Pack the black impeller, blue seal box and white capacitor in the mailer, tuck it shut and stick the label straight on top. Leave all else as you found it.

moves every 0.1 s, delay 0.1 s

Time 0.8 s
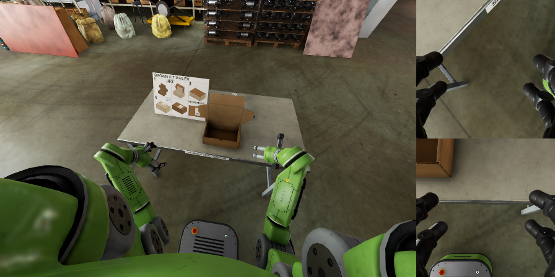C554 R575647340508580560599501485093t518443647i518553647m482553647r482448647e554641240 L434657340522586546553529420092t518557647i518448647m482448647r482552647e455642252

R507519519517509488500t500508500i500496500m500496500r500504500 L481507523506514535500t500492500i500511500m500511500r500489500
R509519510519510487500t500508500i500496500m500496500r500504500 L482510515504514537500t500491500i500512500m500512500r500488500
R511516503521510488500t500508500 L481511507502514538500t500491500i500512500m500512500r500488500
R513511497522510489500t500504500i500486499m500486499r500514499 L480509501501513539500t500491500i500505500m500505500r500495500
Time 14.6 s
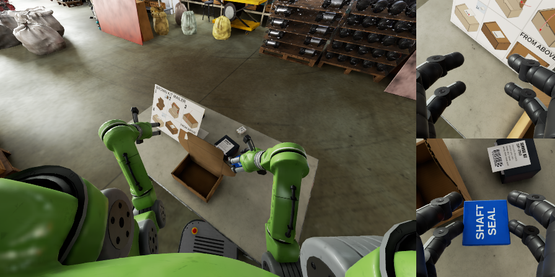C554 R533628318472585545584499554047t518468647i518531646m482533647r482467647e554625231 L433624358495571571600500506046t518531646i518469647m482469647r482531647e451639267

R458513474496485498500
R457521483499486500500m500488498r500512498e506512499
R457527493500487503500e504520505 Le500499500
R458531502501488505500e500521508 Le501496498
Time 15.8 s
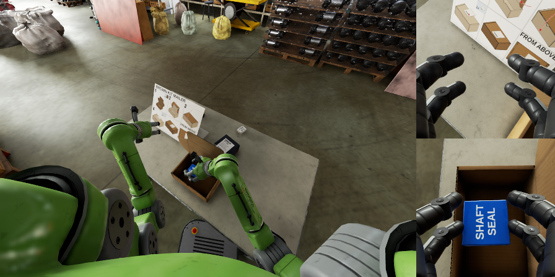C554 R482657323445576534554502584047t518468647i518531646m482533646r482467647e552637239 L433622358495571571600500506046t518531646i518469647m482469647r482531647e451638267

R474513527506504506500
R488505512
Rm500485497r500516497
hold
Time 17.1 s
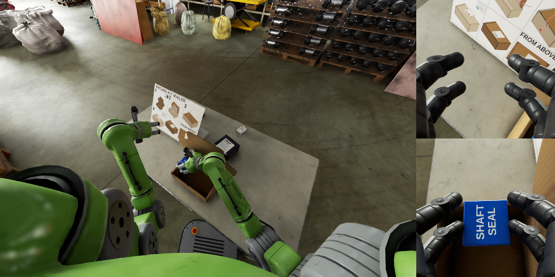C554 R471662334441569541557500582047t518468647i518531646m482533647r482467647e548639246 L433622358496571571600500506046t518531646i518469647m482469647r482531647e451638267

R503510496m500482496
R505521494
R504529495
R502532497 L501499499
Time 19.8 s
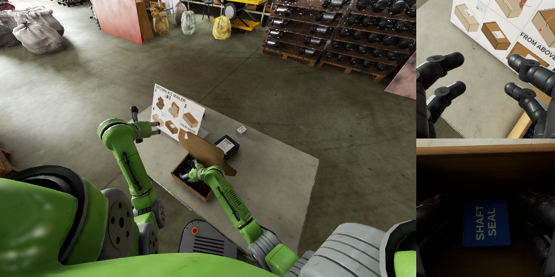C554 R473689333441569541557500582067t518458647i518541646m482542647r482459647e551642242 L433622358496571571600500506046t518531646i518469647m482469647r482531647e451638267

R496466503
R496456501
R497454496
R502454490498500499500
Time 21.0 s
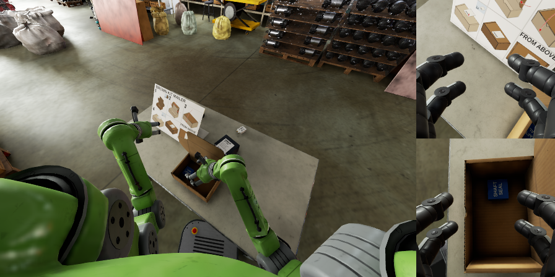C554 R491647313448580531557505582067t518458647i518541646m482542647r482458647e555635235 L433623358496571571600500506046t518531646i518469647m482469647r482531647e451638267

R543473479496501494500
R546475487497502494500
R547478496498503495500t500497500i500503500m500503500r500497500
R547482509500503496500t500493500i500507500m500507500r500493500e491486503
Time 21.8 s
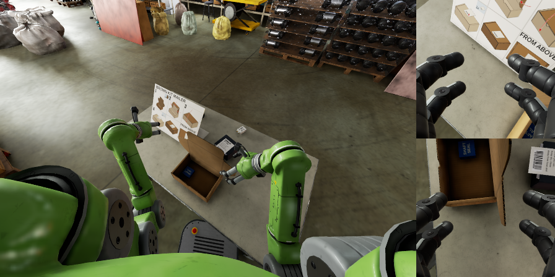C554 R529630313459586531563502577080t518452647i518548647m482548647r482452647e553623233 L433623358496571571600500506046t518531646i518469647m482469647r482531647e451638268

R527505548505504501500
R523507549505504502500e508511539 Le500499500
R520508550505504502500
R518508550505504502500
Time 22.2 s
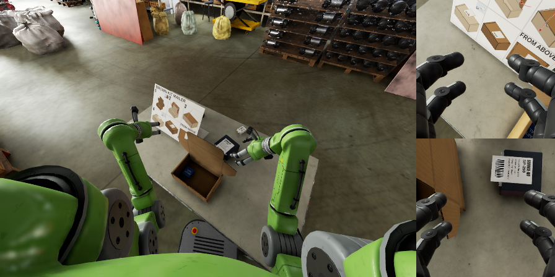C554 R540631334459583538567500574081t518451647i518549647m482549647r482451647e555624249 L433622358496571571600500506046t518531646i518469647m482469647r482531647e451638267

R517509550506505502500
R516510551506505503500
R515511551505505503500
R516511551505505503500
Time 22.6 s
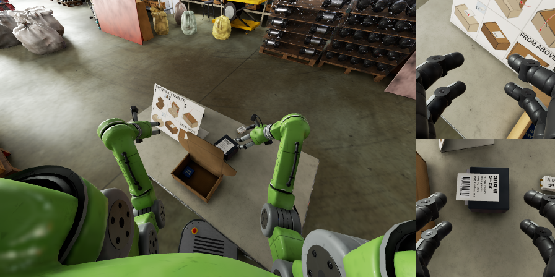C554 R548635356458579545571498570081t518451647i518549647m482549647r482451647e559626264 L433622358495571571600500506046t518531646i518469647m482469647r482531647e451638267

R517510550505506504500
R518509550505507504500
R519509550505507504500
R521508549505507504500
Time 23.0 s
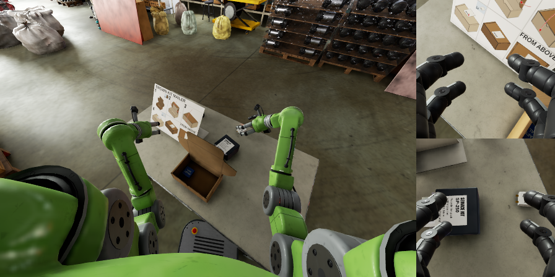C554 R554640378457574552577499564081t518451647i518549647m482549647r482451647e563623277 L433622357495571571600500506046t518531646i518469647m482469647r482531647e451638267

R522507549504508504500
R521507549504508503500
R519508546505508502500
R512505528
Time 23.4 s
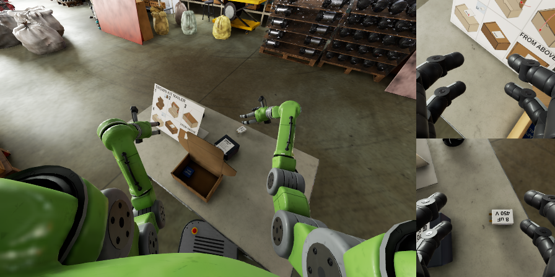C554 R563643401458569559582502557081t518451647i518549647m482549647r482451647e568616291 L433622357495571571600500506046t518531646i518469647m482469647r482531647e451638267

hold
hold
R500499498
R500500499
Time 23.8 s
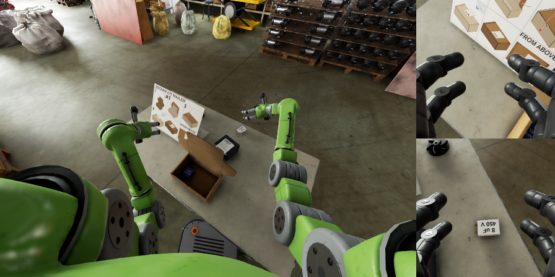C554 R566645408460567563585500553081t518451647i518549647m482549647r482451647e570614295 L433622357495571571600500506046t518531646i518469647m482469647r482531647e450638266

R500504500 L500504500e499505503
R500511500e500514501 L500511500e499513503
R500519499e499521500 L500518499e500519502
R500523499e500525500 L500523499e500524501
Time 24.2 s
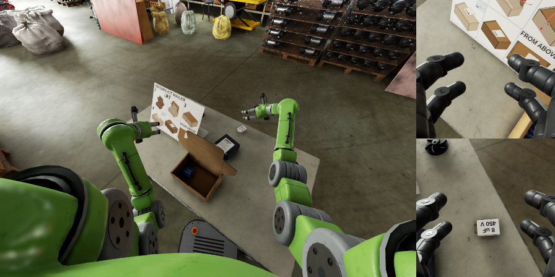C554 R566644408461567563585500553081t518451647i518549647m482549647r482451647e570614295 L433622357495571571600500506046t518531646i518469647m482469647r482531647e450638267

R500526499e500527500 L500527498e500527499
R500529499e500526500 L500530499e501527497
R500525499e500523500 L500526499e501524499
R500522499e500521500 L500522499e500522501
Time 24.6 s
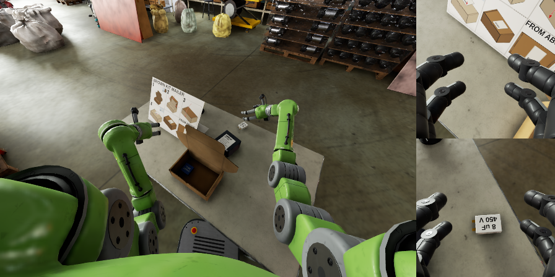C554 R566646408460567563585500553081t518451647i518549647m482549647r482451647e570615295 L433624357496571571600500506046t518531646i518469647m482469647r482531647e451639266

R500520499e500521500 L500520499e500521502
R500519498e500521500 L500519499e499521503
R500513499e500519501 L500514499e498519506
R500506499 L500506499
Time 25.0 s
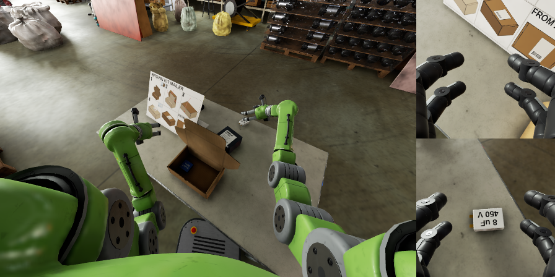C554 R566647408461567563585500553081t518451647i518549647m482549647r482451647e570615295 L433624357495571571600500506046t518531646i518469647m482469647r482531647e451639266

hold
hold
hold
hold
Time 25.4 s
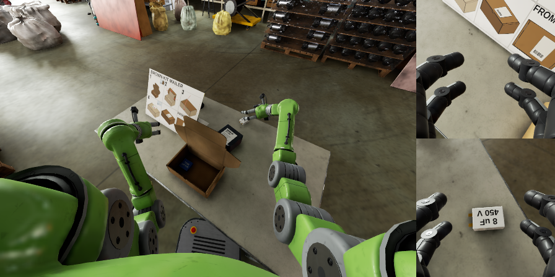C554 R566645408461567563585500553081t518451647i518549647m482549647r482451647e570615295 L433623357495571571600500506046t518531646i518469647m482469647r482531647e450639267

R497512506500505500500
R493524512500509500500
R492528513500509499500
R494525511501508499500
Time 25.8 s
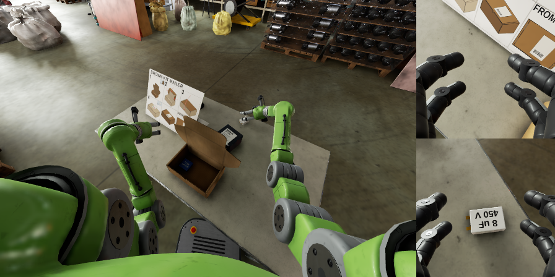C554 R565651411464567565588501548081t518451647i518549646m482549647r482451647e568616296 L433623357495571571600500506046t518531646i518469647m482469647r482531647e450639267

R495521507501505500500
R498518503
R499514501
R499513500
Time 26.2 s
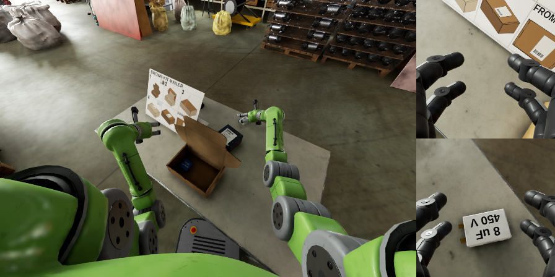C554 R563660415470567568591500541081t518451647i518549646m482549647r482451647e566617297 L433623357495571571600500506046t518531646i518469647m482469647r482531647e451639267

R499508499
R500503498500501500500
hold
Rt500503500i500497500m500498500r500502500
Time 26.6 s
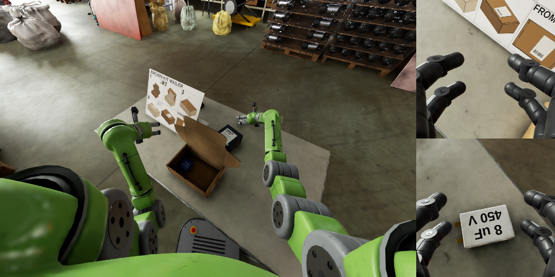C554 R563664415470567568591500540081t518451647i518549647m482549647r482451647e566617297 L433623357495571571600500506046t518531646i518469647m482469647r482531647e450639267

Rt500509500i500491500m500492500r500508500
R500499499t500512500i500488500m500488500r500511500
Rt500510500i500488500m500488500r500512500
Rt500500499i500498500m500498500r500502500
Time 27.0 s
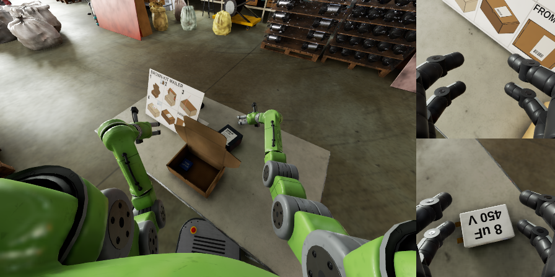C554 R563664415470567568592500540066t518459647i518542647m482542647r482457647e566617297 L433623357495571571600500506046t518531646i518469647m482469647r482531647e450639267

Rt500506498i500489498m500489498r500512498
Rt500516496i500476494m500473494r500527494
Rt500528493i500462487m500459487r500541487
Rt500521494i500471489
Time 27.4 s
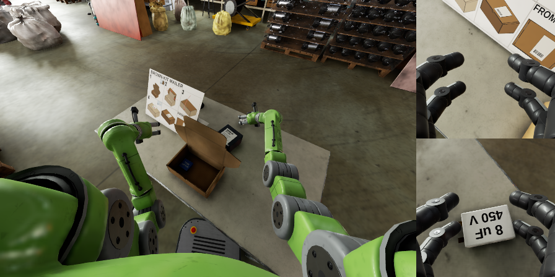C554 R563664415470567568592500540044t518469645i518528645m482537646r482463646e566617297 L433623357495571571600500506046t518531646i518469647m482469647r482531647e450639267

Rt500489503i500517505m500497500r500505500
Rt500480506m500497501
Ri500527509r500507500
Rm500495501r500508500
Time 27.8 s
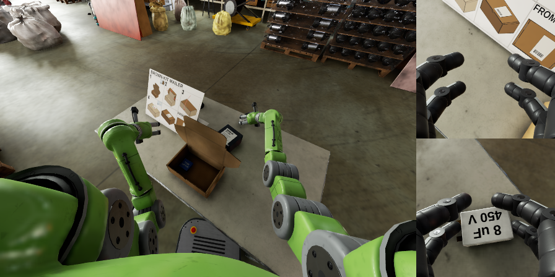C554 R563664415470567568592500540032t518473645i518521644m482536646r482462647e566617297 L433623357495571571600500506046t518531646i518469647m482469647r482531647e450639267

Rm500494500r500508500
Rm500493499r500509499
Rm500492499r500510499
Rm500491499
Rm500491499r500511499
Rm500490499r500512499
R500500499m500489499
R500496500m500489498r500513498
R500491499m500488498r500514498
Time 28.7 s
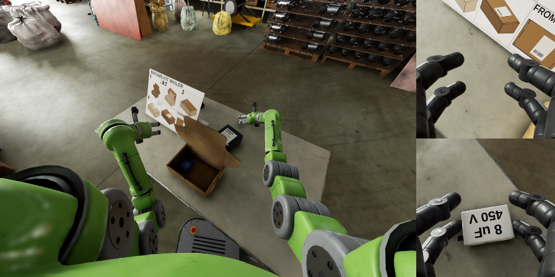C554 R563664415470567568592500540050t518467646i518533647m482537647r482463647e566617297 L433623357495571571600500506046t518531646i518469647m482469647r482531647e451639267

R500480498m500488498r500514497
R501474496m500488498
R501479497r500513497
hold
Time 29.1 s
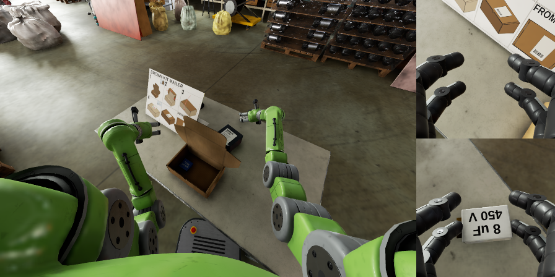C554 R563657414470567568592500540050t518467646i518533647m482535647r482466647e566617296 L433623357495571571600500506046t518531646i518469647m482469647r482531647e450639267

Rm500487498
Rr500513497
Rm500486497
hold
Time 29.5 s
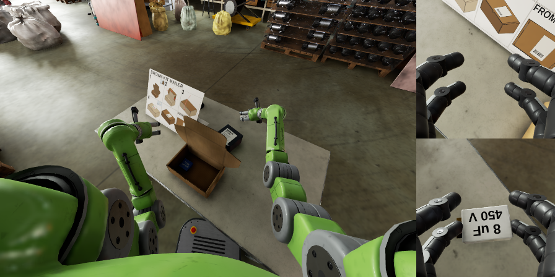C554 R563655414470567568592500540050t518467646i518533647m482535647r482466647e566617296 L433623357495571571600500506046t518531646i518469647m482469647r482531647e450639267

R500498498
R499490487502497500500m500485497r500514497
R496477471504492501500
R493469460503490502500
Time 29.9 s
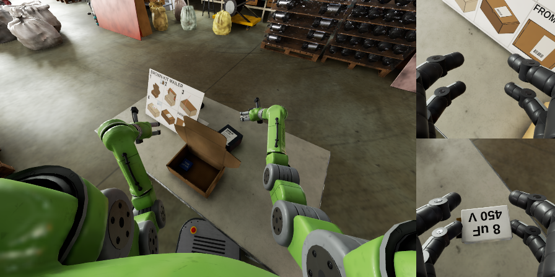C554 R563653410468566568590499543050t518467646i518533647m482535647r482465647e566618294 L433623357496571571600500506046t518531646i518469647m482469647r482531647e450639267

R491466457502489502500m500485497r500515497
R488467457500489502500m500484497
R486468459498491501500
R485468459497493500500r500516497
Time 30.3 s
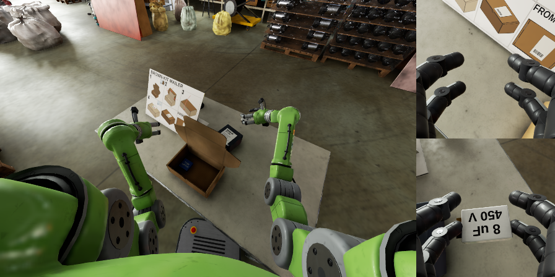C554 R558638393457563564583500556050t518467646i518533647m482535647r482466647e566623283 L433623357495571571600500506046t518531646i518469647m482469647r482531647e450639267

R485468458497494500500
R486469456497496499500m500483496
R486470456497497498500r500516496
R485471455497498497500e494499484
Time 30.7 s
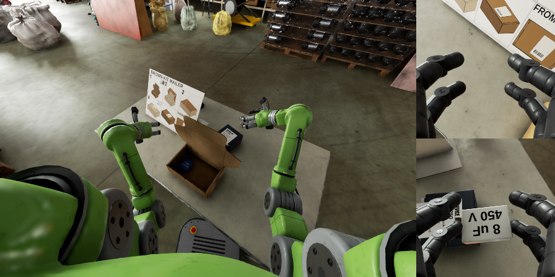C554 R552625374455566560580500560050t518467646i518533647m482535647r482466647e563624274 L433623357496571571600500506046t518531646i518469647m482469647r482531647e450639267

R485472455498498497500m500483496r500517496
R485473455498497497500
R485474454498497497500m500482496
R485476452498496497500r500518496
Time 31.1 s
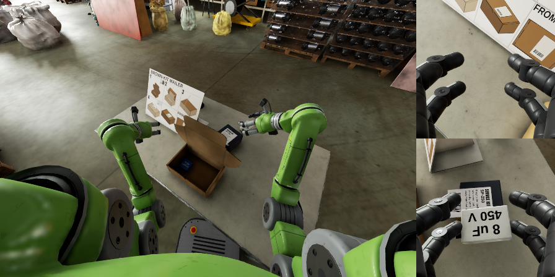C554 R546613355457569557578497562050t518467646i518533647m482534646r482465646e560623266 L433623358495571571600500506046t518531646i518469647m482469647r482531647e450639267

R484478451498495498500
R483481452498494498500
R481484452498493498500r500519496e493489473
R479488452498490499500m500481496e493489471 Le500500499
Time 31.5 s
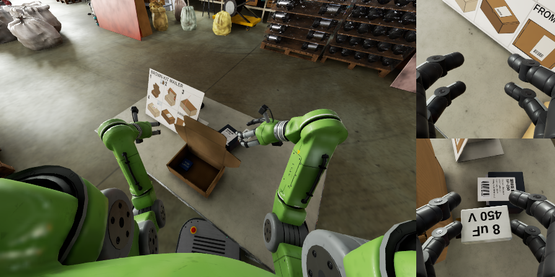C554 R539604334456572554574495567050t518467646i518533647m482534646r482465646e557618254 L433623358495571571600500506046t518531646i518469647m482469647r482531647e450639268

R477491452498488499500e493488467 Le500501500
R473498454497486500500e493492469
R469505458497484502500r500520496e495498472
R465514466497483503500
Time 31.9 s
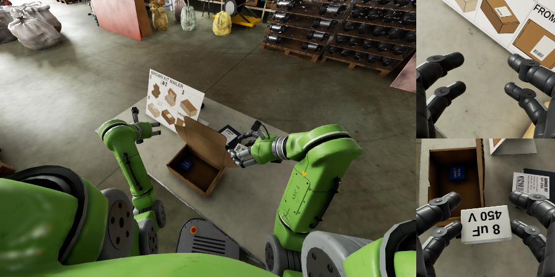C554 R528603315448573544561496579050t518467646i518533647m482534646r482465646e554616241 L433623358495571571600500506046t518531646i518469647m482469647r482531647e451639268

R461522475496482503500m500480496
R459528487497485504500
R459532498497489504500r500521496
R461534509498494504500
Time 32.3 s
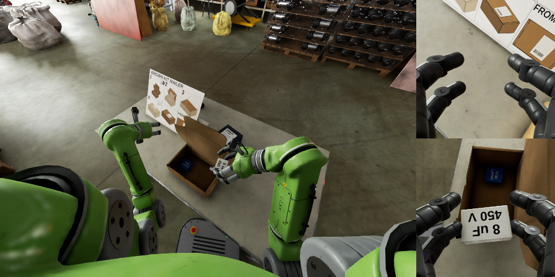C554 R511613306437572528542502591050t518467646i518533647m482534647r482465646e553621235 L433623358495571571600500506046t518531646i518469647m482469647r482531647e451639268

R463534516500499504500
R464532522501504503500m500479496e497526512 Le500499500
R466530526502508502500
R467529530504512502500r500521495
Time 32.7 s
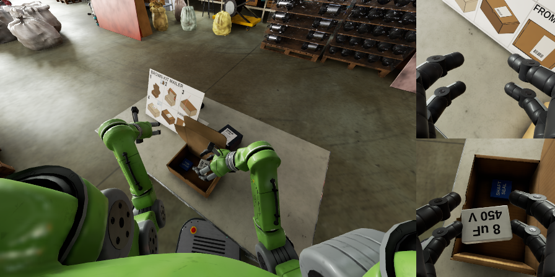C554 R494626314434570528542504590050t518467646i518533647m482535647r482466647e553631239 L433623358495571571600500506046t518531646i518469647m482469647r482531647e451639268

R469527532505516501500m500478495r500522495
R478519524505513500500
R490507510
R498500501501502501500
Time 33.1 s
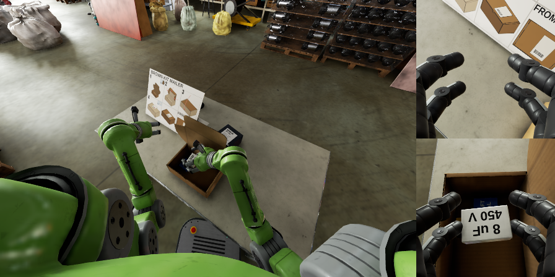C554 R484636326440568542557500582050t518467646i518533647m482534647r482466647e551637242 L433623358495571571600500506046t518531646i518469647m482469647r482531647e451639267

hold
R501500499r500523495
Rm500477494
R501504499r500523494
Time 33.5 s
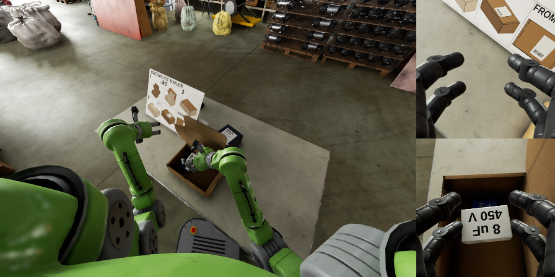C554 R483636326440567543558500581050t518467646i518533647m482534647r482466647e551637242 L433623358495571571600500506046t518531646i518469647m482469647r482531647e451639268

R501516499
R502527498
R503531498m500476494
R502531498r500524494
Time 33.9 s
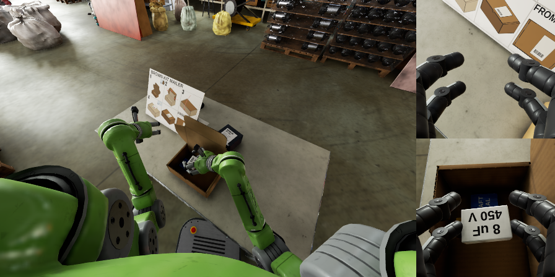C554 R484645326440567543558500581050t518467646i518533647m482534647r482466647e553638239 L433623358496571571600500506046t518531646i518469647m482469647r482531647e451639268

R502528498
R502524498
R501520499
R500518499m500476493
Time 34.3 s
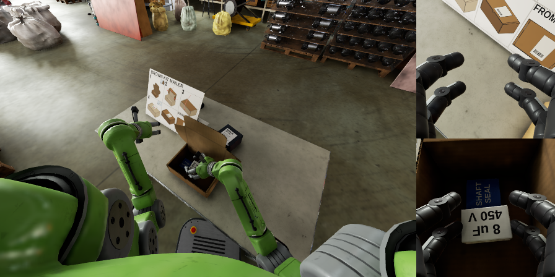C554 R484657325440567543558500581050t518467646i518533647m482534647r482466647e555640234 L433623358496571571600500506046t518531646i518469647m482469647r482531647e451639268

R500516499m500475493r500524493
R501513498t500496500i500505499m500480494r500520494
R501507499t500490500i500510500m500486496r500514496
Rt500489500i500511500m500489497r500511497
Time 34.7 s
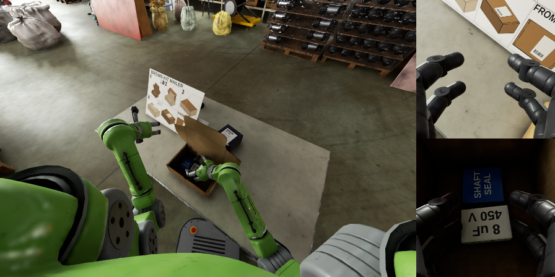C554 R484663325440567543558500581054t518465646i518535646m482534646r482466646e556641232 L433623358496571571600500506046t518531646i518469647m482469647r482531647e451639268

Rt500493500m500491498r500509498
Rm500493498r500507499
Rm500495499r500506499
Rm500496499r500504499
Rm500498500r500502500
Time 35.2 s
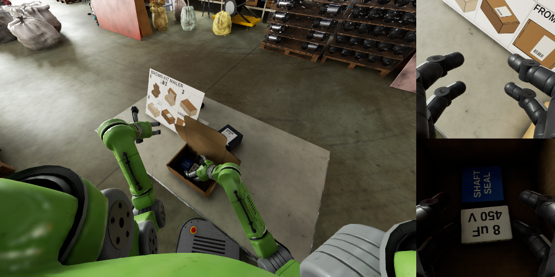C554 R484663326440567543558500581072t518456646i518544647m482535646r482465646e556641232 L433623358496571571600500506046t518531646i518469647m482469647r482531647e451639268

Rm500499500r500501500
Rm500501500r500499500
R500499499m500503500r500497501
Rm500504500r500496501
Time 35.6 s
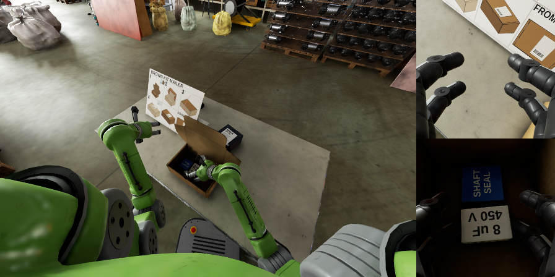C554 R484663326440567543558500581072t518456646i518544647m482536646r482464646e556641232 L433623358496571571600500506046t518531646i518469647m482469647r482531647e451639268

Rm500505501r500495501
Rm500506501r500494500
hold
Rm500503500
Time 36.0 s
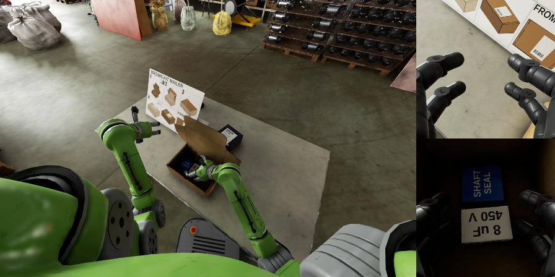C554 R484663326440567543558500581072t518456646i518544647m482541647r482459647e556641232 L433623358496571571600500506046t518531646i518469647m482469647r482531647e451639268

Rr500498500
hold
hold
R500486499 L497501507498497500500
R500471499t500503500i500497500m500497500r500503500 L493503515497493499500
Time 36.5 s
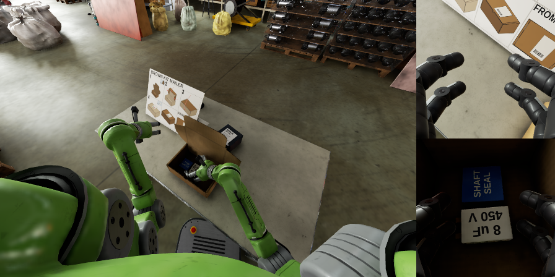C554 R484663326440567543558500581072t518456646i518544647m482544647r482456647e556641232 L433623358495571570600500507046t518531646i518469647m482469647r482531647e451639268

R500463498t500505500i500495500m500495500r500505500 L492504519496491499500
R500461498t500505500 L492505518496491499500
R501458496500501500500t500505500i500495500m500495500r500505500 L492504518496492499500
R503457492500503499500t500504500i500495500m500495500r500505500e493495512 L492504518496492500500
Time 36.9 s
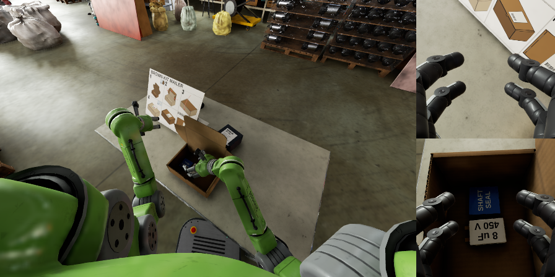C554 R484646325440567544559500581063t518461646i518540647m482540647r482460647e554639236 L429626366488575564598499519046t518531646i518469647m482469647r482531647e450636275

R508458487499505498500t500507499i500490499m500490499r500510499e494495510 L493503518497492500500
R512459485498507498500t500502500i500498500m500498500r500502500 L493504517497492499500
R513460483498509498500t500506500i500492499m500492499r500508499 L492504517496491499500
R513463483498509498500t500498500i500502500m500502500r500498500 L493504516496492500500
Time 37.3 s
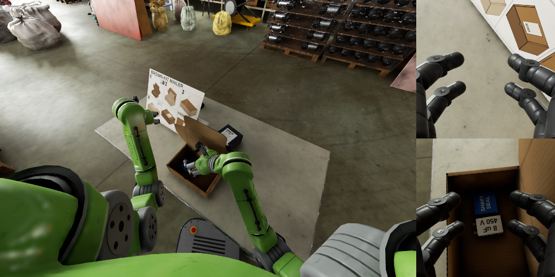C554 R488628320446569548566499575052t518466646i518533646m482533646r482466646e552636239 L425628375481579558595499531046t518531646i518469647m482469647r482531647e449633284

R509477489498505498500t500498500 L496501510498495500500
hold
hold
R500499499
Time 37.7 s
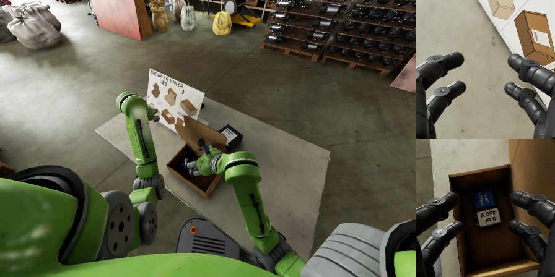C554 R491621316450571550570499571054t518465646i518534646m482534646r482465646e551632241 L424629378478581554593500537046t518531646i518469647m482469647r482531647e448631289

hold
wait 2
R500500498
hold
hold
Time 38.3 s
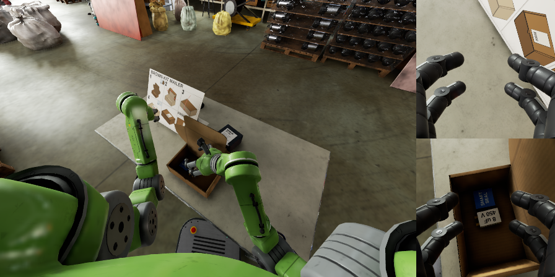C554 R491621316450571550570499571054t518465646i518535646m482535646r482465646e551632241 L424629378478581554593500537046t518531646i518469647m482469647r482531647e448631289

R501499499
hold
hold
hold
hold
hold
hold
Le503485485
Le503485485
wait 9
R500498499 L501498499
R500494499e500495500 L501494499e500495500
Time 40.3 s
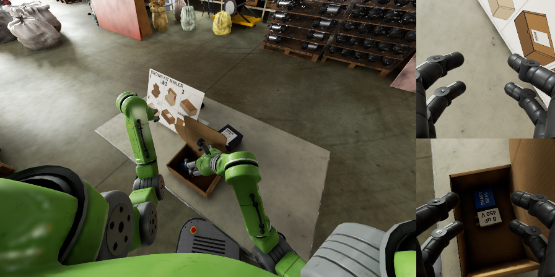C554 R491620316450571550570499571054t518465646i518535646m482535646r482465646e551632241 L424629378478581554593500537046t518531646i518469647m482469647r482531647e448631289

R501489499e501489499 L500488499e500489499
R501483498e501483499 L500482499e500483499
R501477498e499479501 L501477499e500479501
R500472499e498476503 L501472499e500476503
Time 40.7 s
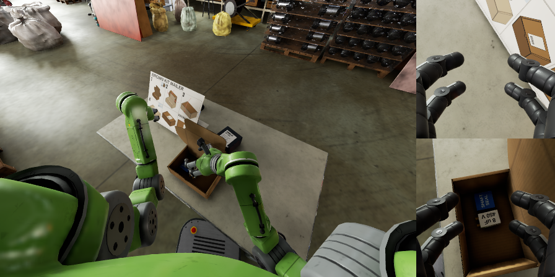C554 R491620316450571550570499571054t518465646i518535646m482535646r482465646e551633241 L424628378478581554593500537046t518531646i518469647m482469647r482531647e448632289

R500474499e499476502 L500473499e500477502
R500478499e500478500 L500477499e500478500
R501478499e500479500 L501478499e500479500
R501477499e500479500 L501478499e500479500
